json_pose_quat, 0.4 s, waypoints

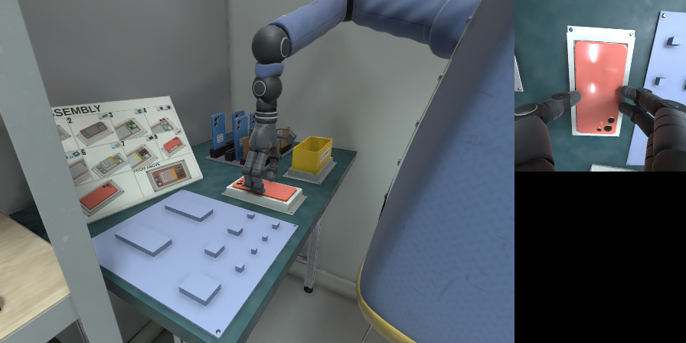R 539 -95 46, 0 2 -100, -23 97 2, 64, tips 0 -44 172, 15 43 174, -15 43 174. Camera 96 413 366, 63 -67 -39, -73 -68 1
{"arm": {"position": [0.539, -0.095, 0.046], "rotation": [0.001, 0.115, -0.993, -0.009], "gripper": 0.064, "thumb": [0.000, -0.044, 0.172], "index": [0.015, 0.043, 0.174], "middle": [-0.015, 0.043, 0.174]}}

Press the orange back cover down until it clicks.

{"arm": {"position": [0.539, -0.095, 0.052], "rotation": [0.001, 0.120, -0.993, -0.009], "gripper": 0.069, "thumb": [0.000, -0.046, 0.173], "index": [0.015, 0.045, 0.175], "middle": [-0.015, 0.045, 0.175]}}
